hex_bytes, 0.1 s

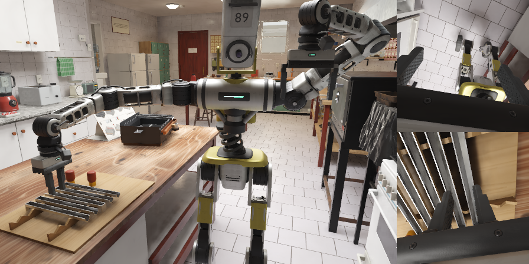R -467 409 789, 0 100 0, -34 0 -94, 30. L 297 100 729, 0 100 0, -98 0 21, 110. Base. Camera 527, 0 27 96, 100 1 0

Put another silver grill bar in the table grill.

7D282C8B2800800800BAF800800800800800800000800800800
